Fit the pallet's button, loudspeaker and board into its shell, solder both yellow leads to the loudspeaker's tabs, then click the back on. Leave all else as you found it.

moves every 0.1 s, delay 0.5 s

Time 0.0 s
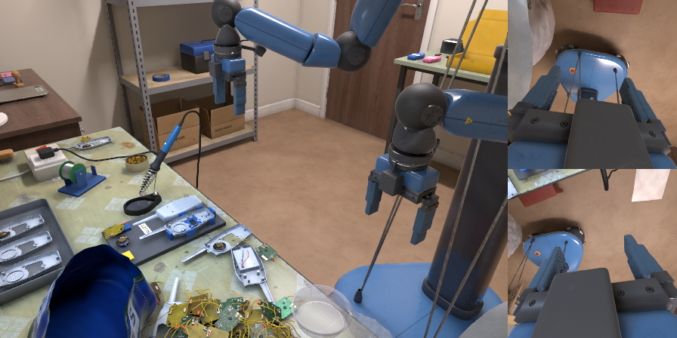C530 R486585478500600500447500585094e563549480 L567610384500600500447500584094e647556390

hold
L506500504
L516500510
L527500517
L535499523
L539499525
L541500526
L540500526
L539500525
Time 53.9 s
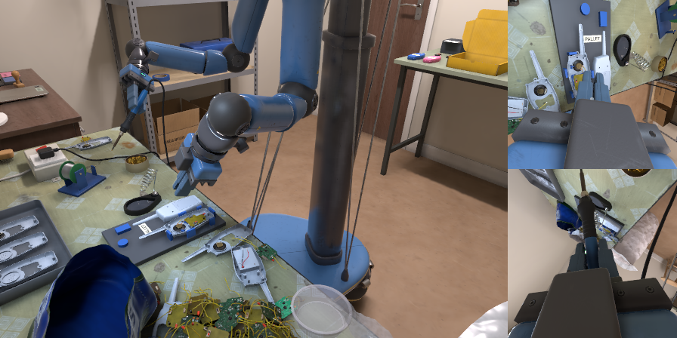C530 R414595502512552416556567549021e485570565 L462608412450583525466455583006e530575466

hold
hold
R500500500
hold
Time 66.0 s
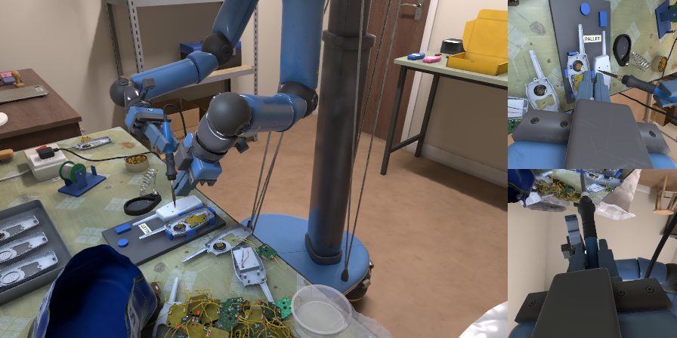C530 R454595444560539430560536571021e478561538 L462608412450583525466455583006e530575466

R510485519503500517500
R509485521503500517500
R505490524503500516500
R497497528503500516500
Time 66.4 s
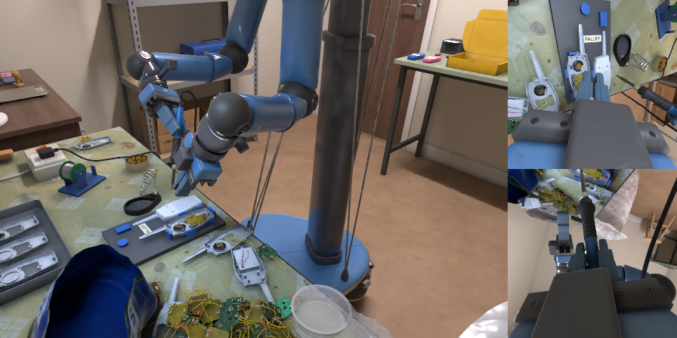C530 R459590451549555432551546573021e487567545 L462608412450583525466455583006e530575466

R489505524502500513500
R486513512501499507500
R485519500501499503500
R485521492
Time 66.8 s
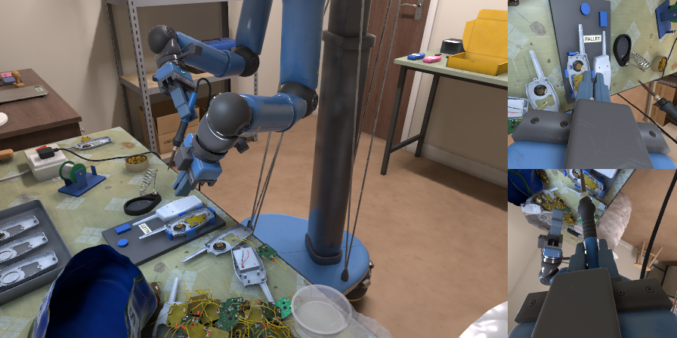C530 R463584460532568435538554575021e496571551 L462608412450583525466455583006e530575466

R485523488
R484524487
R485522488
R488519491
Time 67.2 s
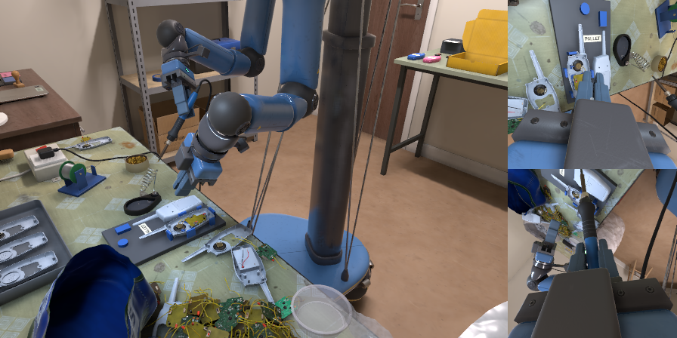C530 R459587468521574437529557577021e500573557 L463608412450583525466455583006e530575466

R490515493500501501500
R493511494
R496506496
R498502499
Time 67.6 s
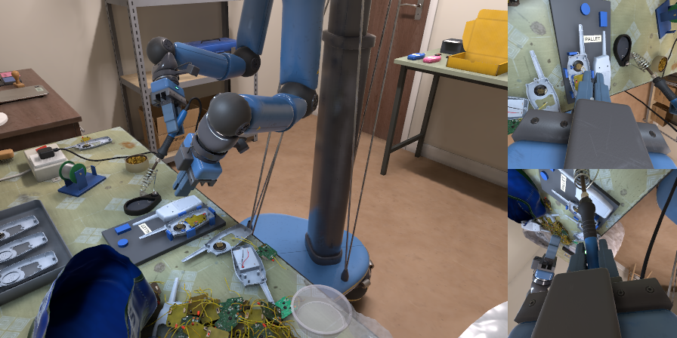C530 R452598463521575437528557577021e497572554 L462608412450583525466455583006e530575466

R499500500
hold
hold
hold
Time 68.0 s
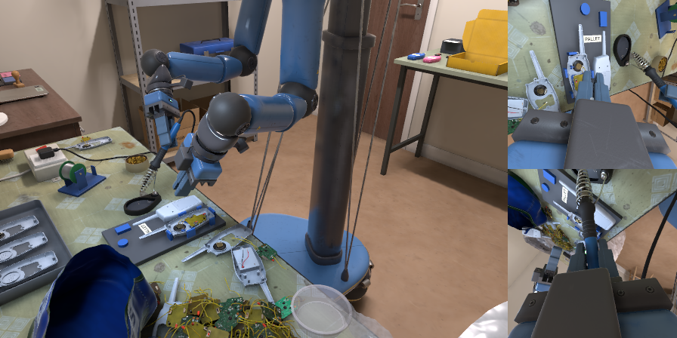C530 R448604460520575437529557577021e494571551 L462608412450583525466455583006e530575466

R500499500500500500529
R500500500
hold
hold
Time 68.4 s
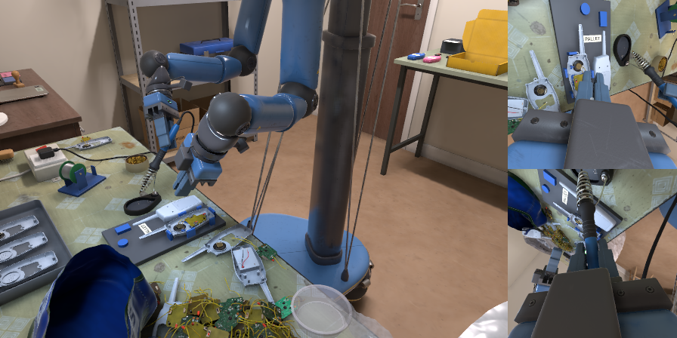C530 R447605460520575437529557577021e493570551 L462608412450583525466455583006e530575466

hold
hold
hold
hold
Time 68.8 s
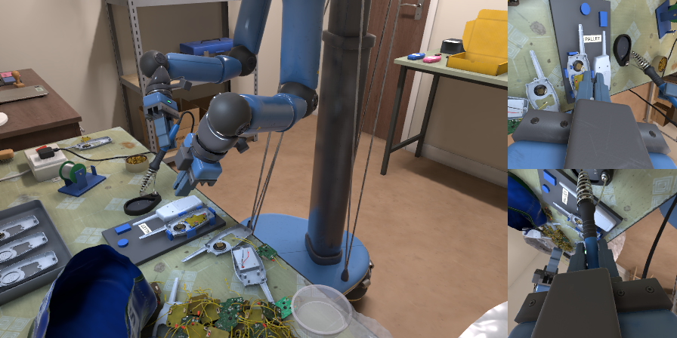C530 R447605459520575437529557577032e493570551 L462608412450583525466455583006e530575466

hold
hold
R498492507 L499504505499498496540
R496484514 L498508511497496492540
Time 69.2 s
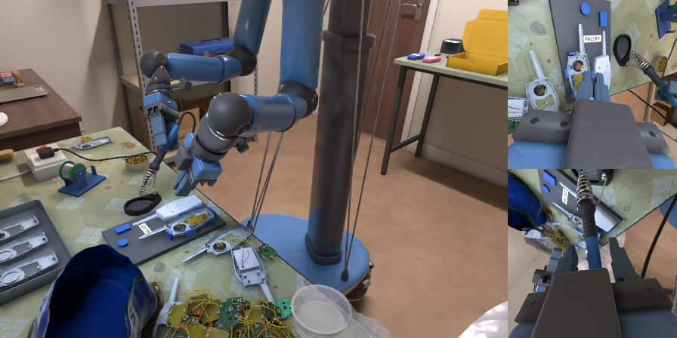C530 R447605459520575437529557577050e493570551 L462608412450583525466455583006e530575466

R494476520 L496511517496495489540
R492471524 L496513520496494487540
R492469526 L496515521495493486540
R492471524 L495517522495492486500
R494477519 L495519524496493486500
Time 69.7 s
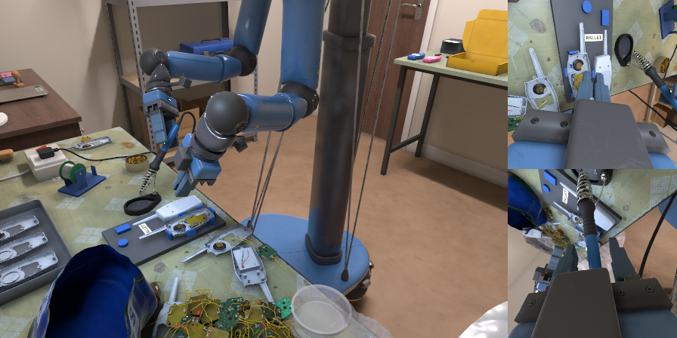C530 R447601462520575437529557577050e493571552 L462610414455587522461459583009e531575468

R496483513 L494521525496493486500
R498492506 L494523525496493486500
R499498501 L494525525496493486500
L495522521497495489500
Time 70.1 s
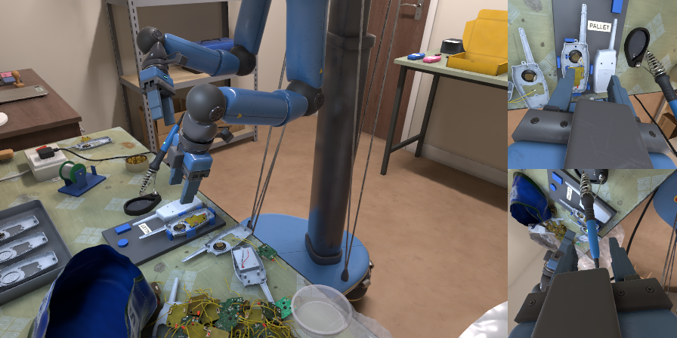C530 R444590472520575437529557577050e493571554 L460615422470595512448473581059e534575469

L497517516498496493500
L499509509499498497500
hold
L500499501500500500500
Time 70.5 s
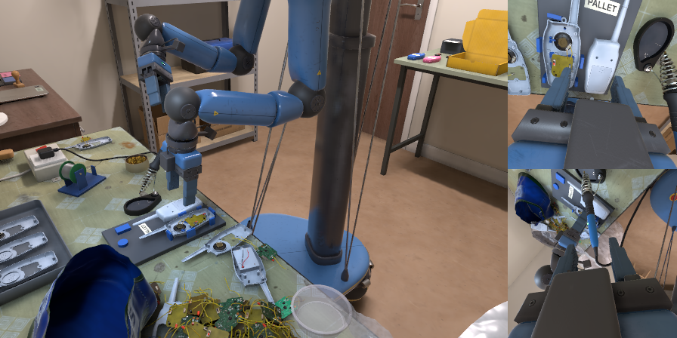C530 R442584477520575437529557577050e492571555 L458625433491600503435491575063e535575467

hold
L500500500
L500501499
L500505499
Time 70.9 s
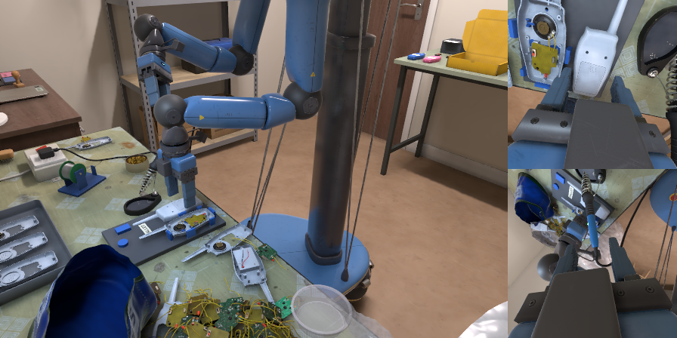C530 R442584477520575437529557577050e491571555 L457632439500600500431500572063e532575465

L500509499501500500500
L500511499
L500511500
hold
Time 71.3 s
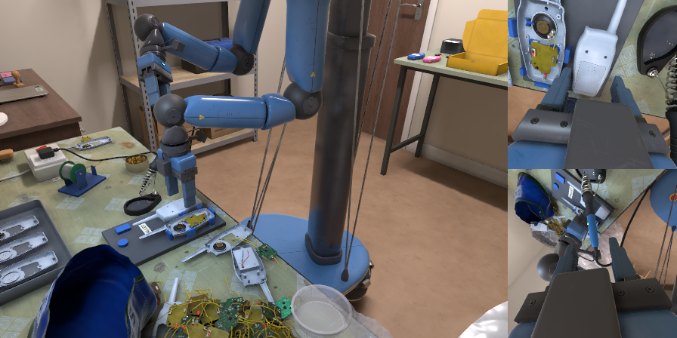C530 R442584477520575437529557577050e491571555 L457632439500600500431500572063e532575465

L500501500
hold
L501500500500500500497
hold
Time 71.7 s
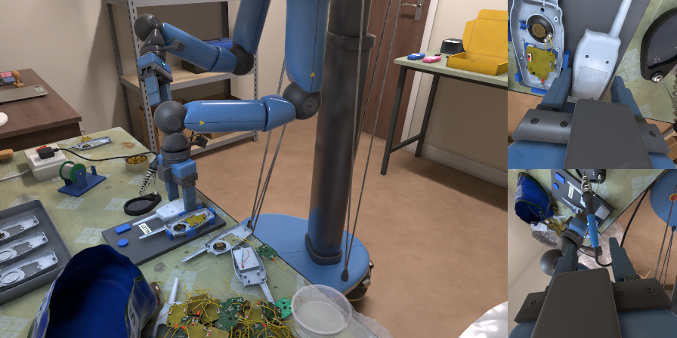C530 R442584477520575437529557577050e491571555 L457636439500600501431500572063e532575465

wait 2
L500500500500500500497
hold
L500500500500500500497
hold
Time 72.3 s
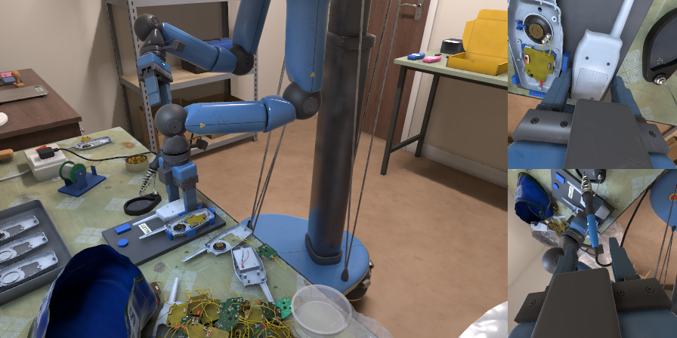C530 R442584477520575437529557577050e491571555 L457637439500600500431500572063e532575465

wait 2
L500490500
L501482498
L505483490
L511488481
L517493471
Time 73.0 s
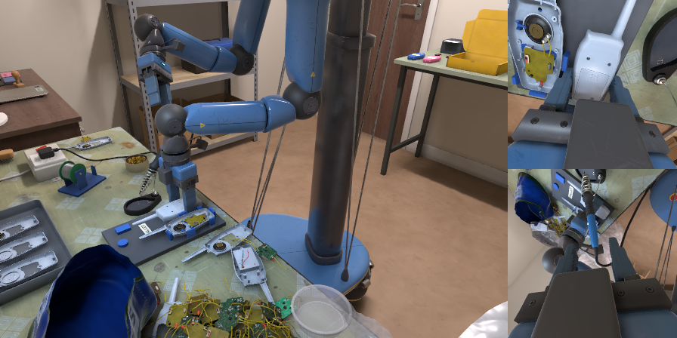C530 R442584477520575437529557577050e491571555 L457637439500600501431500572058e532575465

L519499466
L516503472500501500500
L510505483
L505503492
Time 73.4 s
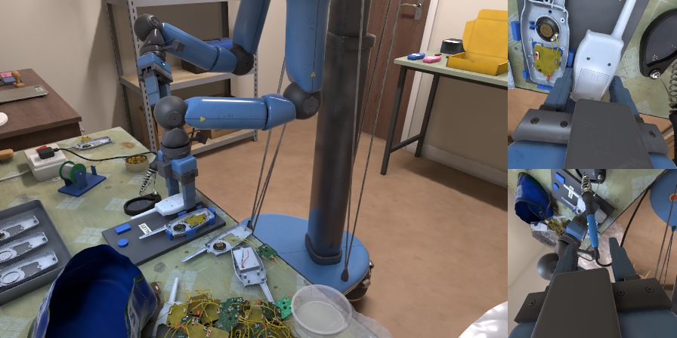C530 R442584477520575437529557577050e491571555 L458631437500600500431500572058e532575465

L501501498
hold
L500500500
hold
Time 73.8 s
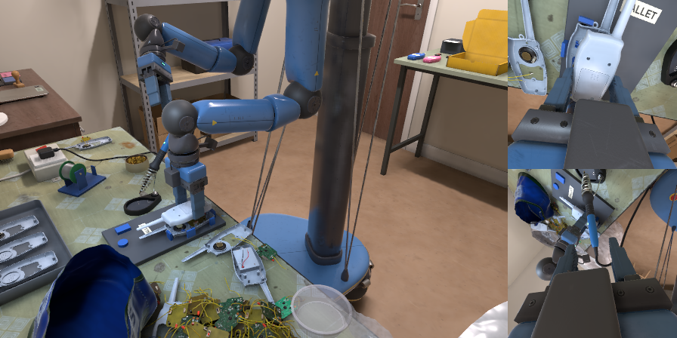C530 R442584477520575437529557577050e491571555 L465630424500600501431499573058e532575466

L500502500500499500500
L500503501
L500503501500499499500
L500503500
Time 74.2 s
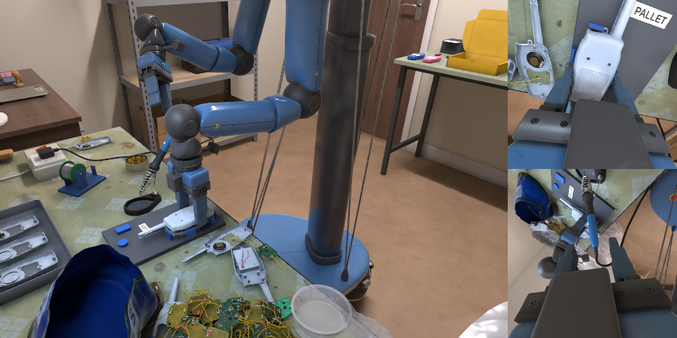C530 R442584477520575437529557577050e491571555 L466631422500600501432499573058e532575466

hold
hold
L500500500500500500508
hold
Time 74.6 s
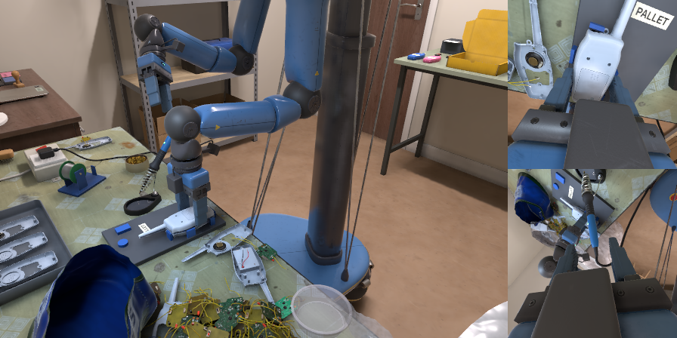C530 R442584477520575437529557577050e491571555 L466632422501600501431500572058e532575466

hold
hold
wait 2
L501499500
L501493500
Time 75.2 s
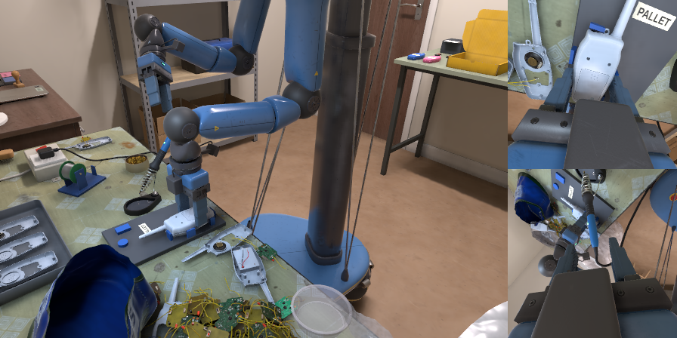C530 R442584477520575437529557577050e491571555 L466633422501600501431500572060e532575466

L500488500500501500492
L499490499500503501500
L498495498500506500500
L498498498499507500500
L498499498499506500492
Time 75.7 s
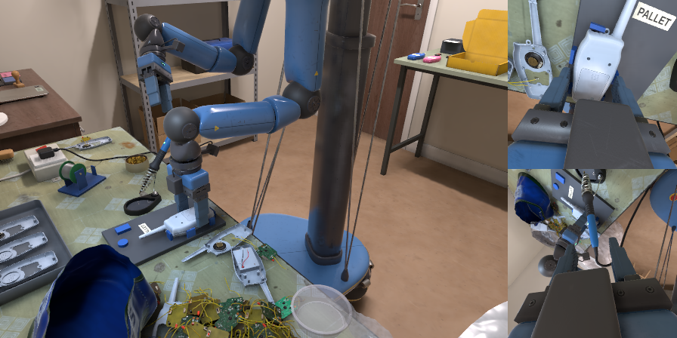C530 R442584477520575437529557577050e491571555 L466632422501600501431500572066e532575466

L499499499500504500500
L500499500500502500492
L500499500500500500500
L500500500500500500492
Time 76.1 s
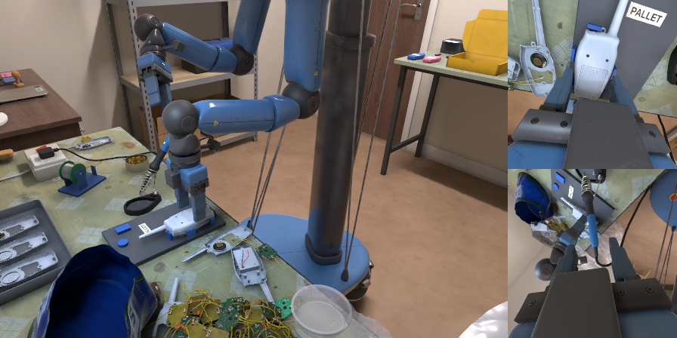C530 R442584477520575437529557577050e491571555 L465629422501600500435500576058e532575466

L500500500500500500500
L500500500500500500492
hold
L500500500500500500494
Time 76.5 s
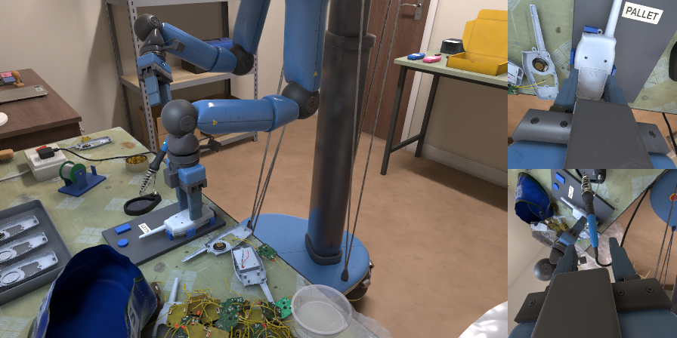C530 R442584477520575437529557577050e491571555 L465628421500600500439500579042e531575466

hold
L500501500
L500505500
L500509500
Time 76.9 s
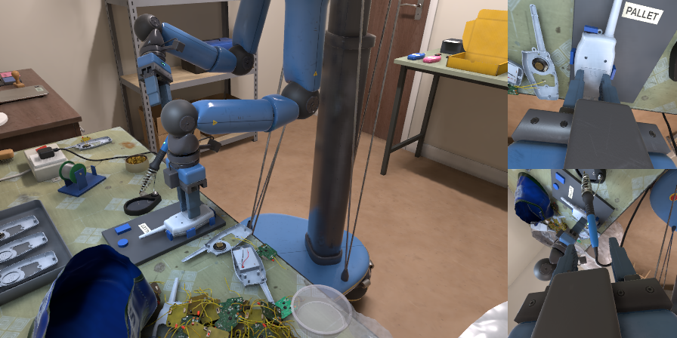C530 R442584477520575437529557577050e491571555 L465629421501600500439500579026e531575465

L501510500
L501512500
L501516500
L500518500
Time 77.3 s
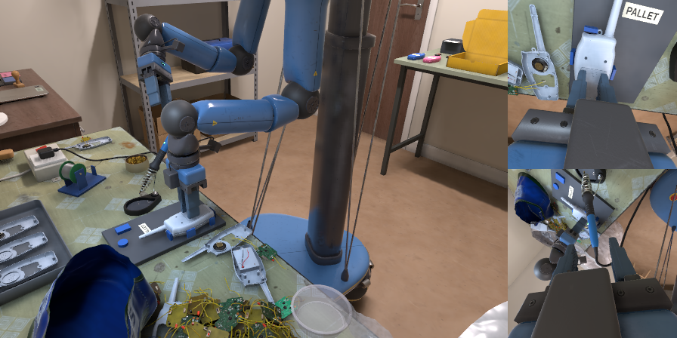C530 R442584477520575437529557577050e491571555 L465630421500600500439500579020e531575465

R498501498
L501518500
hold
hold
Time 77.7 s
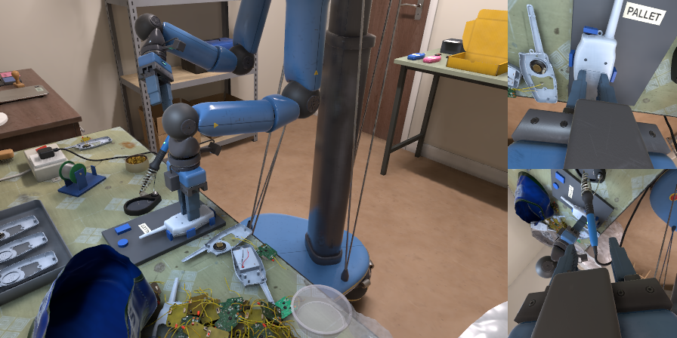C530 R443584477520575437529557577050e491571555 L465631421500600499439500579020e531575465

L501506500
L500494499500500500540
L497482494499500505540
L494473489498500511540
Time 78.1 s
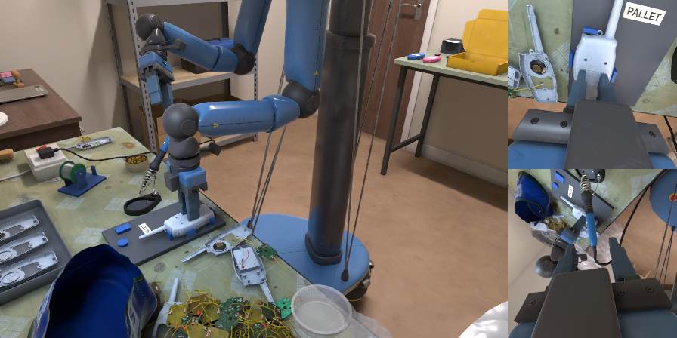C530 R443584478520575437529557577050e492571555 L465631421500600499439500579020e531575465

L493473487497500514540
L491476485496500516540
L489478483496500517532
L490479483496500516500
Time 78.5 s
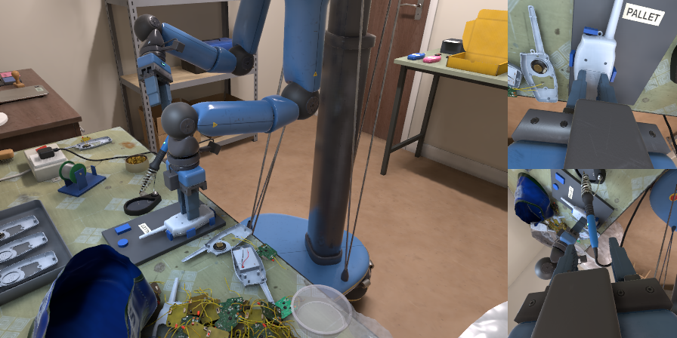C530 R442584477520575437529557577050e491571555 L464627420497600499439499579020e532575466

L492483487497500512500
L494487491498499509500
L497493495
L500497499499500501500
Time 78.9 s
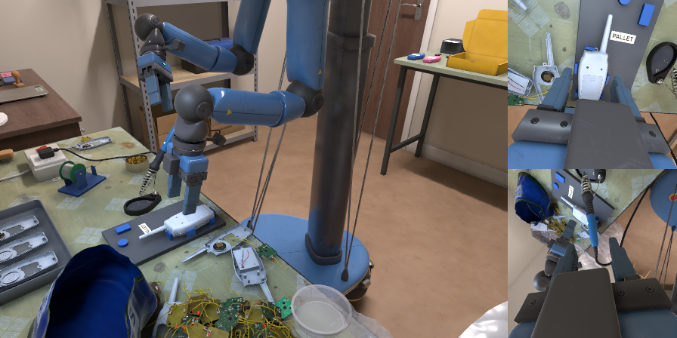C530 R442584477520575437529557577050e491571555 L460616413474596494441488580076e534575469

L500500500
hold
hold
hold
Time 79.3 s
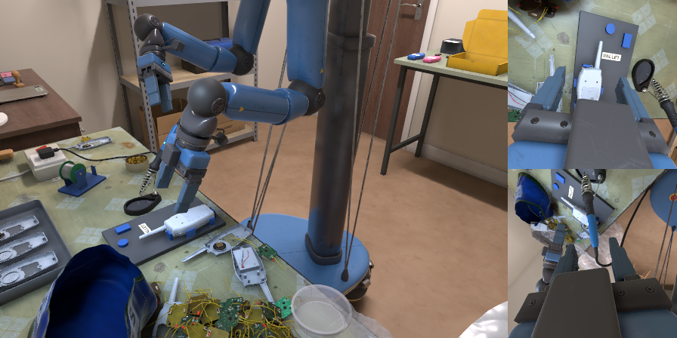C530 R442584477520575437529557577050e491571555 L458610409461592491442483580079e535575470

hold
hold
hold
hold
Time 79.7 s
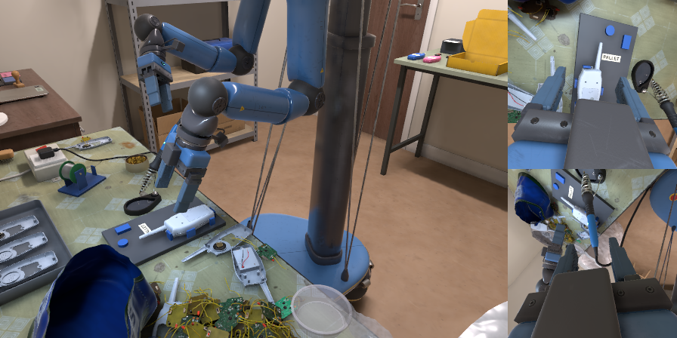C530 R442584477520575437529557577050e491571555 L458610409461592491442483580079e535575470

hold
hold
hold
hold
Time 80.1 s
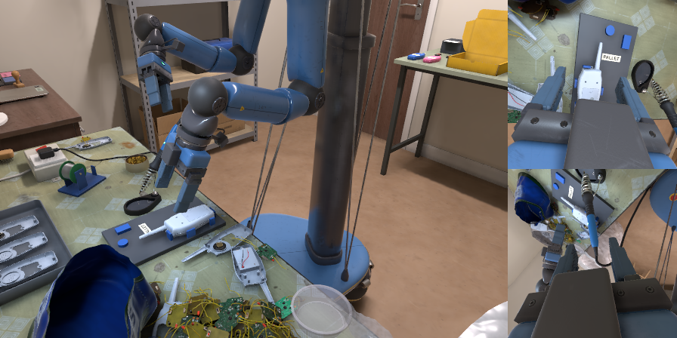C530 R442584477520575437529557577050e491571555 L458610409461592491442483580079e535575470

hold
hold
hold
hold
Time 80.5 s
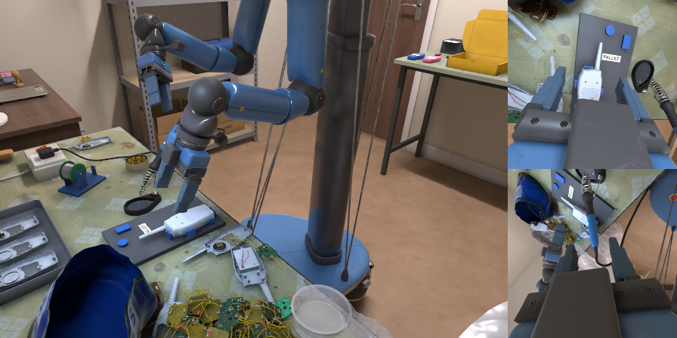C530 R442584477520575437529557577050e491571555 L458610409461592491442483580079e535575470

done
